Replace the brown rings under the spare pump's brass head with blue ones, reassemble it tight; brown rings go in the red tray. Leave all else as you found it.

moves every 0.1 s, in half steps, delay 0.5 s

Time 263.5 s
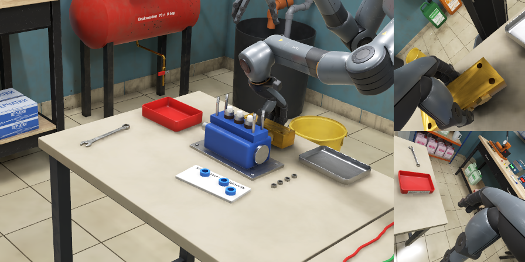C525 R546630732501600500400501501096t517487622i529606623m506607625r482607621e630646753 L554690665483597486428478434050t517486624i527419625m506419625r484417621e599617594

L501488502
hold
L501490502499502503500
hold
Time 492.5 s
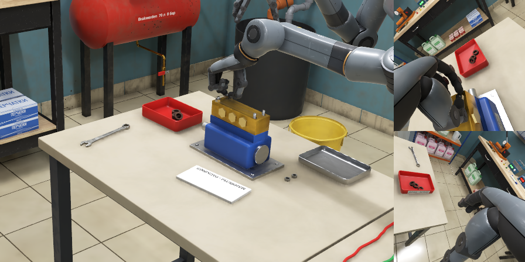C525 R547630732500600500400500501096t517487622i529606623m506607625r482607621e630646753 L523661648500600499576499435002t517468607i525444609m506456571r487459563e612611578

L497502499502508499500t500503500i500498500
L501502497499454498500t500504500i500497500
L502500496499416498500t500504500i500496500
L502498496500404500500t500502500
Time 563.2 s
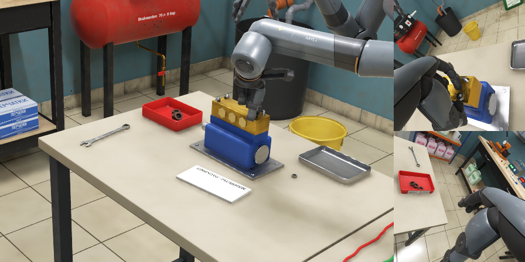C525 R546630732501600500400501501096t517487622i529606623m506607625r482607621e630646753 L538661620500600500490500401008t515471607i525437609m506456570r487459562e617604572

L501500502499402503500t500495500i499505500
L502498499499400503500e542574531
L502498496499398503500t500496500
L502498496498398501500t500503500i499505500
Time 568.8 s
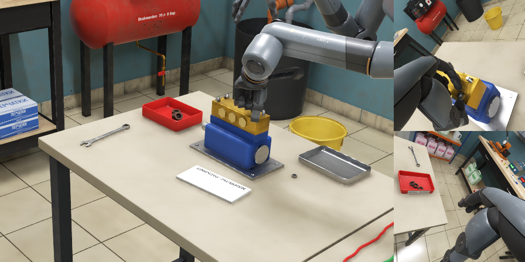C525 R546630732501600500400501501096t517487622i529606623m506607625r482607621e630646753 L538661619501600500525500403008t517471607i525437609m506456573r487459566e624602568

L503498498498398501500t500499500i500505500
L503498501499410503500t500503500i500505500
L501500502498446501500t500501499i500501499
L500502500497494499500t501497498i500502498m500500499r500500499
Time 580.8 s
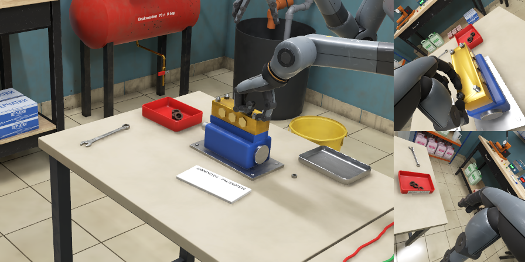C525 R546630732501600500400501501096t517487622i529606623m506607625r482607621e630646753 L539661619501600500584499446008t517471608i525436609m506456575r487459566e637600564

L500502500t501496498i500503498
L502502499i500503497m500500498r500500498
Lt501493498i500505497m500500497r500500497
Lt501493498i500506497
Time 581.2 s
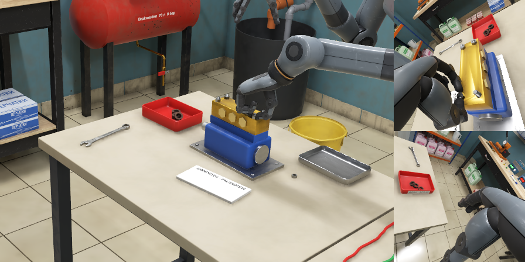C525 R546630732501600500400501501096t517487622i529606623m506607625r482607621e630646753 L539661619500600500592500462002t517468608i525442609m506456575r487459566e639603565

L500500500500508500500i500507496m500500497r500500497
L500502500500526500500t501493497i499508495
L501502502500540500500
L501502502500546500500t501492497i499509495m500500498
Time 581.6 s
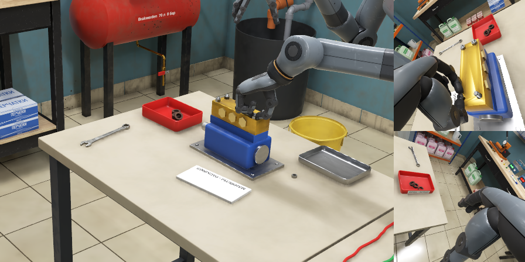C525 R546630732501600500400501501096t517487622i529606623m506607625r482607621e630646753 L538661619500600500592500462002t517469607i525444609m506456574r487459566e639603565

L501502502500546500500
L500502500500546500500t501491497i499510495r500499499
L500502500500546500500
L500502500500548500500t501490496i499511494m500500499r500499498
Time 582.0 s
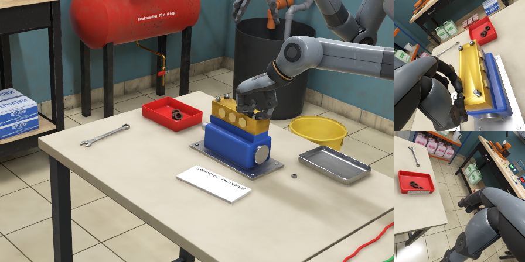C525 R546630732501600500400501501096t517487622i529606623m506607625r482607621e630646753 L538661619500600500589500454002t517468607i525443609m506456570r487459562e638601564

L498502501500548500500
L498502501502548499500t501488495i499512492
L500502500500540500500t500493497i499508495
L500502500500522500500t500498499i500502499r500500501
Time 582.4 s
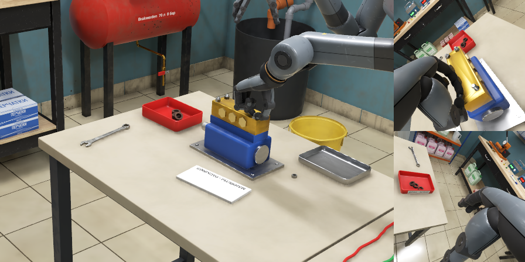C525 R546630732500600500400500501096t517487622i529606623m506607625r482607621e630646753 L538661619500600500571500430001t517467607i525444609m506456569r487459562e633595563

Lt499500500i500499500
Lt499501500
Lt499502500i500498500
Lt500503500i500497500
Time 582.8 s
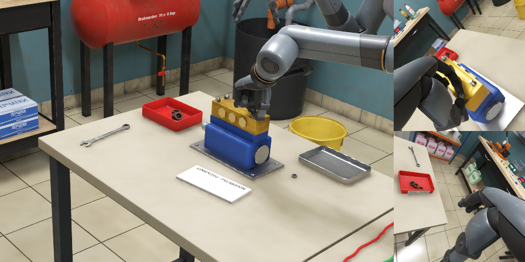C525 R547630732500600500400500501096t517487622i529606623m506607625r482607621e630646753 L538661620500600501539500408001t518468608i525443610m506456568r487458560e627597565

Lt500506500i501493499m500500502r500501502
Lt500503500m500500505r500501504
Lt500501500m500500505r500501504
Lt500498500i500499500m500500504r500501503
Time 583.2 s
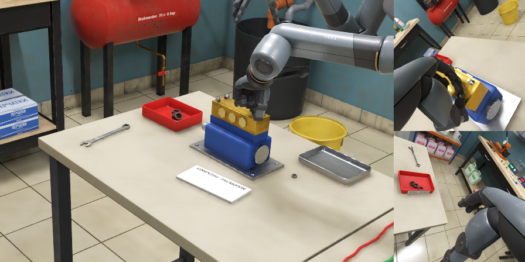C525 R547630732501600500400501501096t517487622i529606623m506607625r482607621e630646753 L538661620500600501530501405002t518468607i525442610m506456568r487458561e625598566

Lm500500503r500500502
hold
Li500501500r500500501
hold
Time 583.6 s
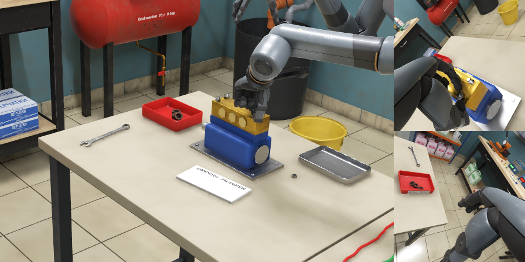C525 R546630732501600500400501501096t517487622i529606623m506607625r482607621e630646753 L538661620500600501530500405010t518473607i525437609m506456570r487459563e625598566

hold
L501502497497462499500
L500502496497422499500
L503500498500410500500e554492486
L504500500501416502500t500499500i500502500e554532500
L501498502501446502500t500496500i500504500
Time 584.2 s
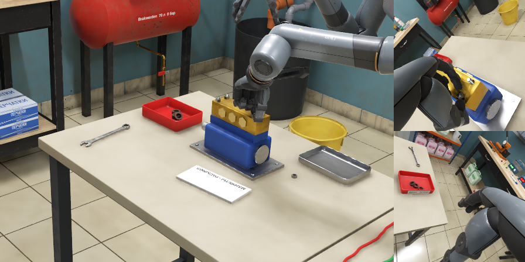C525 R546630732501600500400501501096t517487622i529606623m506607625r482607621e630646753 L538661620500600501530500405008t518471607i526436609m506457575r487460566e625598566

L497498499501478502500i500504500
Li500504500
L500502500t500502500i500504500
Li500504500
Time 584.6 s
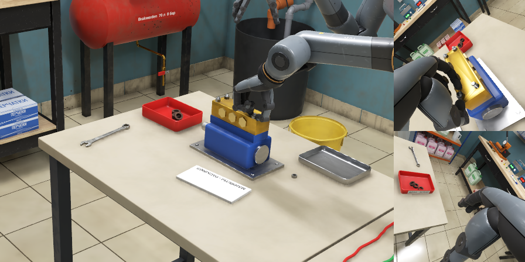C525 R546630732501600500400501501096t517487622i529606623m506607625r482607621e630646753 L538662619501600499568499427008t518471607i525436609m506457575r487460566e632596564

Li500505500
Lt501495498i500504497m500500499r500500499
Lt501488495i499509493m500500497r500500497
Lt502482491i499514489
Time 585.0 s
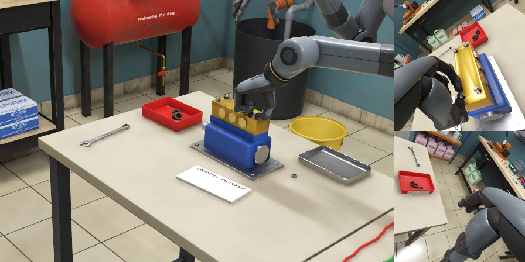C525 R546630732501600500400501501096t517487622i529606623m506607625r482607621e630646753 L538661619500600501584500446003t518468607i525441609m506457575r487460566e637600564

Lt502485494i499513492m500500497r500500497
Lt501491497i499509495m500500497r500500497
L500500500500502500500t501493498i500507496m500500497
L500500500500516500500t501493497m500500497r500500497
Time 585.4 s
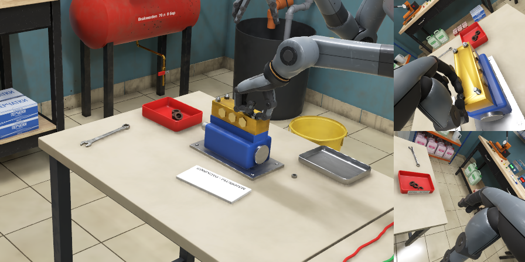C525 R546630732501600500400501501096t517487622i529606623m506607625r482607621e630646753 L538661619500600500584500445002t518469607i525444609m506456574r487460566e637600564

L500500500500536500500m500500497r500500497
L501500502500546500500t501492497i499509495m500500497
L501502502500546500500t501491496i499510494m500500497r500499498
L501500502500546500500m500500497r500499498
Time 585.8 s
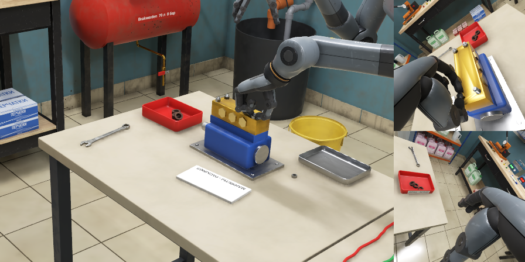C525 R546630732501600500400501501096t517487622i529606623m506607625r482607621e630646753 L538661619500600500584500445002t517468607i525443609m506456571r487460562e637600564

L501500502500548500500t501493497i499508495
L501500502502548499500m500499498r500499499
L501502502502546499500t501491496i499510494
L500502500500546500500t501489495i499512493r500499499
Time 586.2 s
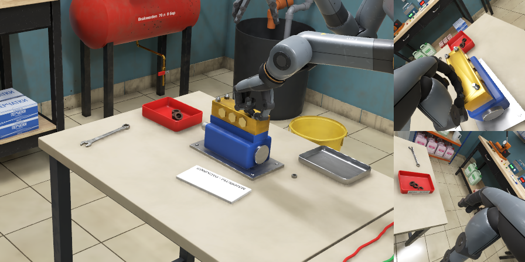C525 R546630732501600500400501501096t517487622i529606623m506607625r482607621e630646753 L538661619500600500567500426001t518467607i525443609m506456567r487460559e634597564

L500502500500546500500t500490496i499510494
L500502500500530500500t500496499i500504498
Lt500501500i500500499r500501501
Li500499500
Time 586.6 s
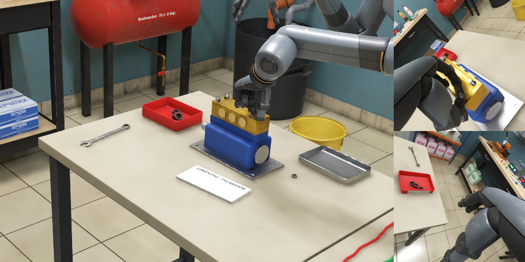C525 R546630732501600500400501501096t517487622i529606623m506607625r482607621e630646753 L538661620501600500538500407002t518468607i525443609m506456564r487458557e628598565

Lt500502500i500498500
Lt500503500i500497500
Lt500504500i500496500
Lt500502500i500496500m500501501r500500501
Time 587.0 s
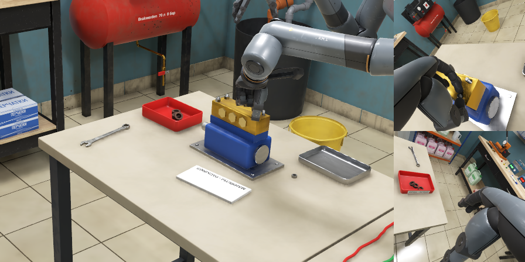C525 R546630732501600500400501501096t517487622i529606623m506607625r482607621e630646753 L538661620501600500512500401003t518468607i525443609m506455563r486457556e621601568

Li500496500m500501505r500501505
Li500498500m500500506r500501505
Lt499500501m500500506r500501506
Lm500500506r500500505
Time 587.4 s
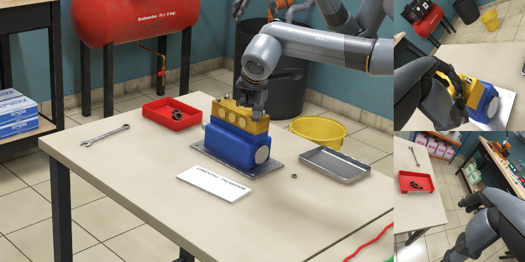C525 R546630732501600500400501501096t517487622i529606623m506607625r482607621e630646753 L539661620501600500512500401006t518470607i525440609m506455563r487459557e621601569

Lm500500505
L500498500t500501500i500499500m500500504
L505480497500496500500r500500501
L515462493500488500500
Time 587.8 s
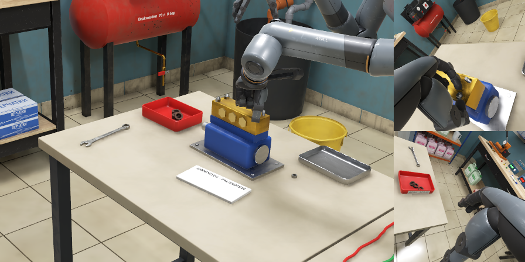C525 R546630732501600500400501501096t517487622i529606623m506607625r482607621e630646753 L538661620501600500513500401009t518472607i525436609m506456568r487460562e621601569

L536470486498470501500i500499500
L556492476500452500500
L565520472500444500500
L566542474500442500500
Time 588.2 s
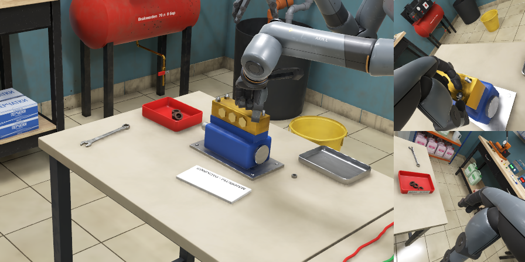C525 R546630732501600500400501501096t517487622i529606623m506607625r482607621e630646753 L538661620501600500513500401009t517472608i525436609m506456574r487459566e621601569

L561566477500446500500
L553584480500452500500
L542594484502462499500
L532598488500470500500
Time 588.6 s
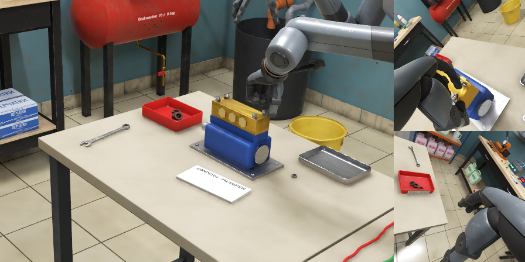C525 R546630732501600500400501501096t517487622i529606623m506607625r482607621e630646753 L547657615500600500539500408011t517473608i526435609m506456575r487460566e633592563

L524588490500478500500
L517572494500486500500
L510552497498492501500
L502532499
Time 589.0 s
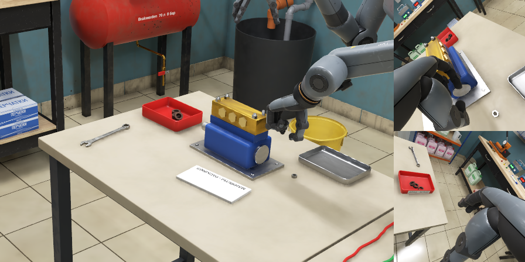C525 R546630732501600500400501501096t517487622i529606623m506607625r482607621e630646753 L560672610500600500570500429011t517473608i526435609m506456575r487460566e647583560

L500516500
hold
hold
L502500503500506500500
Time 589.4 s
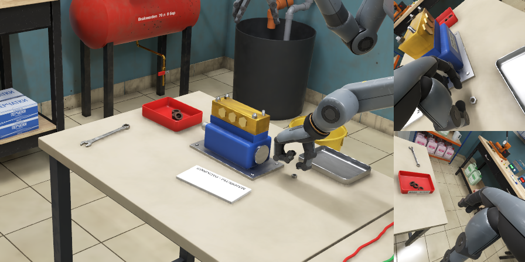C525 R547630732501600500400501501096t517487622i529606623m506607625r482607621e630646753 L564688609501600501579500439011t517473608i526435609m506456575r487460566e654597563

L503504505500510500500
L506508506500514500500
L509512506500516500500
L506510506500512500500
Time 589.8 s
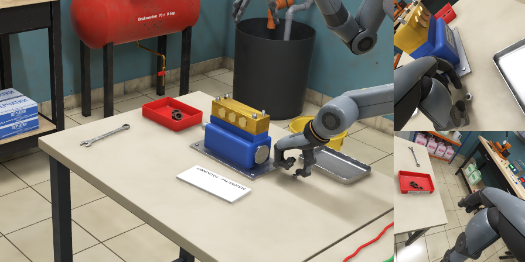C525 R546630732501600500400501501096t517487622i529606623m506607625r482607621e630646753 L565692609500600500580500440011t517473608i526435609m506456575r487460566e655601564

L501508502
L503506501
L500502500
L500500500
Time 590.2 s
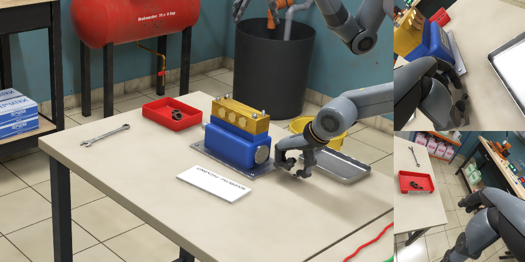C525 R546630732501600500400501501096t517487622i529606623m506607625r482607621e630646753 L565694610500600500575500434011t517473608i526435609m506456575r487460566e653599563

hold
hold
L500504500
L500506500
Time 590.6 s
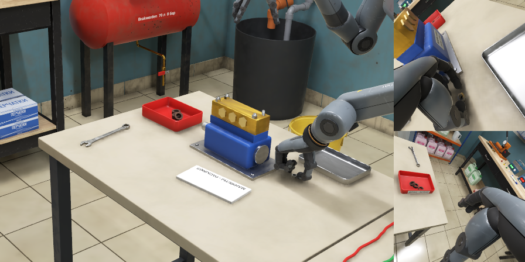C525 R546630732501600500400501501096t517487622i529606623m506607625r482607621e630646753 L566695610500600500572500431011t517473608i526435609m506456575r487460566e651599563

L500508500
L500508500
L500510500
L500500500
hold
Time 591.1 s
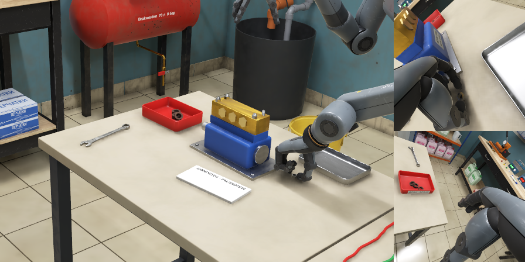C525 R546630732501600500400501501096t517487622i529606623m506607625r482607621e630646753 L566696610500600500572500431011t517473608i526435609m506456575r487460566e651599563

L500500500
hold
hold
hold
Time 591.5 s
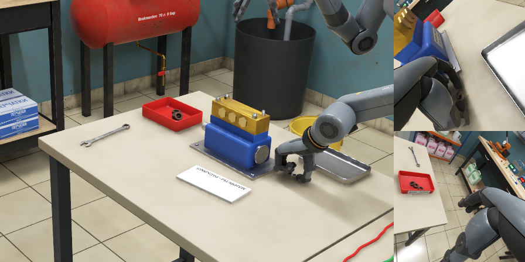C525 R547630732500600500400500501096t517487622i529606623m506607625r482607621e630646753 L566697610500600500572500431010t518473607i526435608m506456575r487460566e651600564

hold
L500500500503502501500t500497500i500503500
Lt500495500i500505500
L500500500500500500500
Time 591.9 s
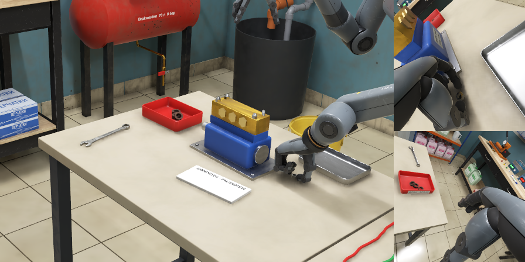C525 R546630732501600500400501501096t517487622i529606623m506607625r482607621e630646753 L566697610500600500572500431011t517473607i526435609m506456575r487460566e651600563

Li500505500
Li500505500
Lt500499500i500505500
Lt500502500i500501500
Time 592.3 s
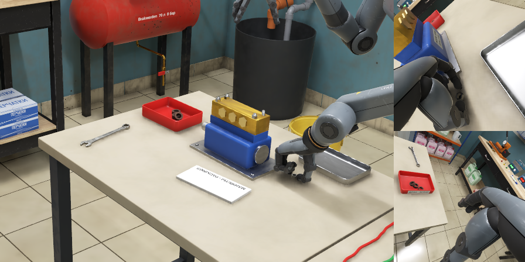C525 R546630732501600500400501501096t517487622i529606623m506607625r482607621e630646753 L566697610500600501572501430009t518471607i525436609m506456575r487460566e651600563

Lt500499499i500501499m500500499r500500499
L500500500t501497498i500503498m500500497r500500497
Li500503498
Lt501495498i500504498m500500497r500500497
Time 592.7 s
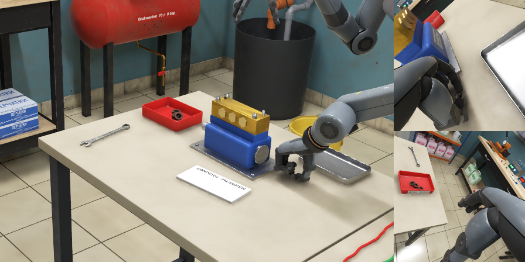C525 R546630732501600500400501501096t517487622i529606623m506607625r482607621e630646753 L566697610500600501572500431002t517468608i525442609m506456575r487460566e651599563

L500496500t500495499m500500497r500500497
L500492500m500500497
L500488500t500496499m500500497r500500497
L500484500i500505498m500500497r500500497
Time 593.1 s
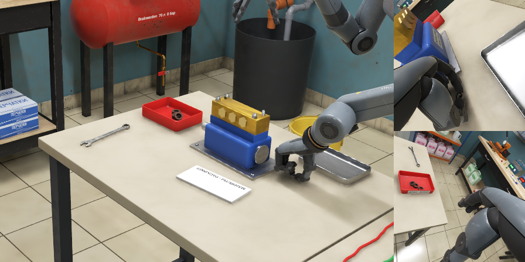C525 R546630732501600500400501501096t517487622i529606623m506607625r482607621e630646753 L566697610500600501572500431002t518468607i525443608m506456573r487460565e651599563

L500482500t501496499m500500497
L500482500m500500497r500499498
L500488500
Lm500499498r500499498
